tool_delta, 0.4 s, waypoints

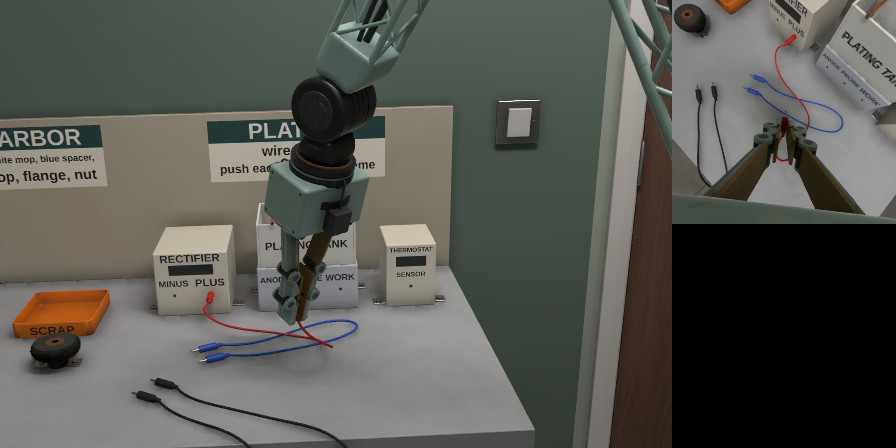R -75 487 1062, -20 95 23, 75 0 66, 10. Base. Camera 584, -1 32 95, 100 2 0

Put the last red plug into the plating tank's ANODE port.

R563523520484501547490 B500500500
